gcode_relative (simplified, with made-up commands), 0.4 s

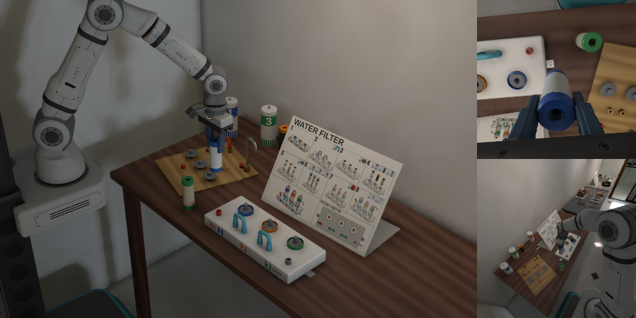R 472 -237 249, -1 1 -100, -9 100 1, 39. Base. Camera -561 -1768 1375, 50 68 -54, 81 -59 0

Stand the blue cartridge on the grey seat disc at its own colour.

G91 G1 X24.4 Y-72.6 Z-46.5 A0.0 B-0.2 C0.5 S0.4
